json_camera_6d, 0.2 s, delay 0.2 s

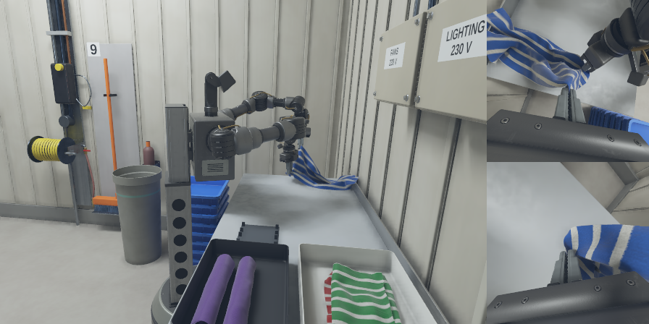R 264 55 1776, 7 93 35, 73 -29 62, 3. L 339 -89 1851, -9 96 -28, -100 -8 5, 3. Base. Camera 558, 1 -97 -25
{"right": {"position": [0.264, 0.055, 1.776], "rotation": [-0.680, -0.209, 0.703, 0.730, -0.287, 0.621], "gripper": 0.003}, "left": {"position": [0.339, -0.089, 1.851], "rotation": [-0.032, -0.279, -0.960, -0.996, -0.076, 0.055], "gripper": 0.003}, "base": [0.000, 0.000, 0.000]}

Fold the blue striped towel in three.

{"right": {"position": [0.260, 0.032, 1.735], "rotation": [-0.751, -0.195, 0.631, 0.659, -0.291, 0.694], "gripper": 0.000}, "left": {"position": [0.329, -0.097, 1.845], "rotation": [0.118, -0.211, -0.970, -0.990, -0.102, -0.098], "gripper": 0.004}, "base": [0.000, 0.000, 0.000]}
